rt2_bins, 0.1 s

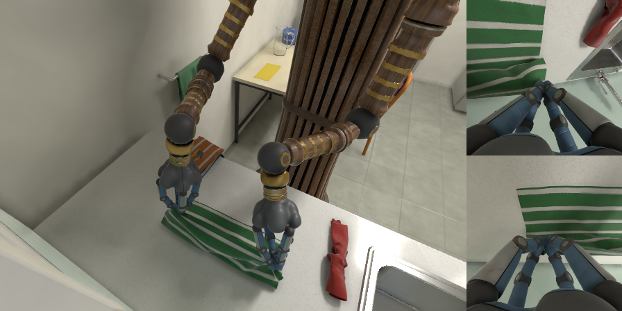R 733 -126 1016, 28 6 -96, 53 82 21, 2, tips 0 -10 179, 12 3 181, 2 12 181, -12 -2 180. L 694 216 1037, 45 43 -78, -83 52 -19, 3, tips 0 8 183, 9 -2 183, -1 -14 183, -8 -2 183. Camera 936 250 1701, -53 -40 -75, -61 79 0

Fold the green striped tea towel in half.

0 125 128 125 128 130 128 255 128 128 128 128 128 128 128 128 128 128 128 128 123 127 125 128 128 128 255 128 128 128 128 128 128 128 128 128 128 128 128
